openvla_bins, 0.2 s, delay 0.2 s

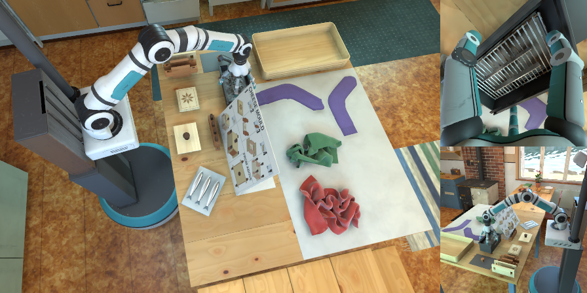R 90 -340 1391, -2 38 92, 98 -17 9, 158, tips 0 -90 146, 86 -28 146, 53 73 147, -53 73 147, -86 -28 147. Base. Camera 1252, 2 -38 -92

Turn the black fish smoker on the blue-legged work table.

128 128 128 128 128 128 220 128 137 131 117 132 131 121 118 131 135 118 131 140 132 131 128 128 128
